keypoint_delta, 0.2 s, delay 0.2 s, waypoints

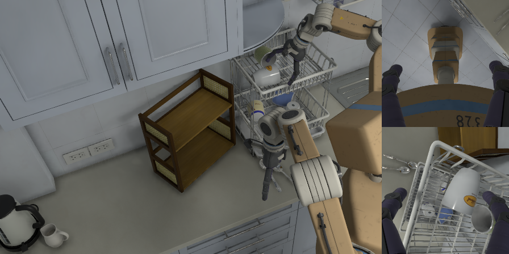R 238 1058 1302, -45 89 8, -56 -35 75, 115, tips 0 -66 146, 0 65 147. L 136 1030 763, 0 100 0, 41 0 91, 126, tips 0 75 146, 0 -74 147. Camera 1445, -8 72 69, 99 11 0

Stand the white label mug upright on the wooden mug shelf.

R510515549448485484520495535t500500500i500500500 L501500500
